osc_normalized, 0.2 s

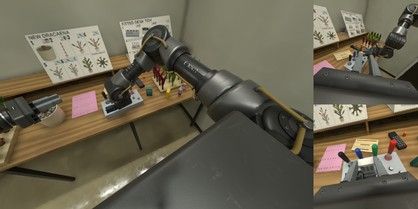R 661 -92 146, 83 -5 -55, -5 -100 2, 45. L 566 143 326, 34 -92 -21, -94 -35 0, 19. Base. Head -32 52. Camera 114 -40 659, 52 -33 -79, -53 -85 0

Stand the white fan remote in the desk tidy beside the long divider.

[-0.001, -0.004, -0.065, 0.000, 0.000, 0.000, 0.36, 0.000, 0.000, 0.000, 0.000, 0.000, 0.000, 0.66, 0.000, 0.000, 0.000, 0.000, 0.000]
